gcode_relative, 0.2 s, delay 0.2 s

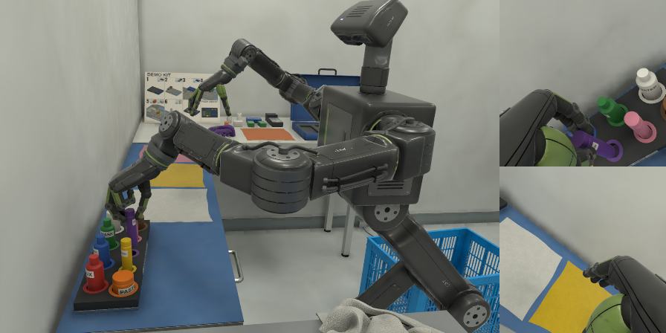R 383 -379 1059, 0 0 -100, 100 0 0, 96, tips 15 -12 123, 21 106 124, 4 106 125, -13 107 122, -28 104 102. L 593 88 922, 0 0 -100, -100 0 0, 13, tips 15 -33 124, 24 -60 125, 6 -62 125, -10 -43 56, -22 -42 51. Base. Camera 491 934 1321, -17 -93 -32, -98 17 5

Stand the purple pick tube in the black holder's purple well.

T2 G91 G1 X0.4 Y0.3 Z-1.6 A0.0 B0.0 C0.0 S0.6
